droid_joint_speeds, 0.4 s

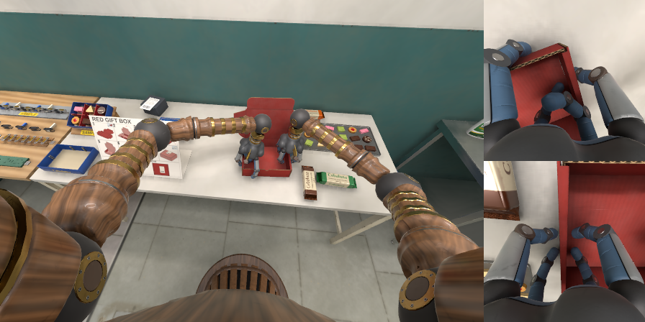R joints 40 55 -86 85 55 -90 -5, 713 -189 871, 1 0 -100, 66 75 0, 44, tips 0 -31 179, 33 0 179, 1 32 179, -31 0 179. L joints 18 67 -99 82 65 -91 9, 660 33 877, -3 22 -98, -51 84 20, 24, tips 0 29 183, 92 1 179, 0 -14 177, 27 4 106. Torso joints 449. Base. Head 5 55. Camera 103 6 1683, 57 5 -82, 9 -100 0

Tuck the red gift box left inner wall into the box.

[0.00, 0.00, 0.00, 0.00, 0.00, 0.00, 0.00, 0.73, 0.000, 0.000, 0.000, 0.000, 0.000, 0.000, 0.000, 0.000, 0.000, 0.000, 0.000, 0.000, 0.00, 0.00, 0.00, 0.00, 0.00, 0.00, 0.00, 0.78, 0.000, 0.018, -0.004, -0.011, -0.009, -0.002, 0.000, -0.012, 0.000, 0.001, -0.010, 0.015, 0.000, 0.000, 0.000, 0.000, 0.00, 0.00]
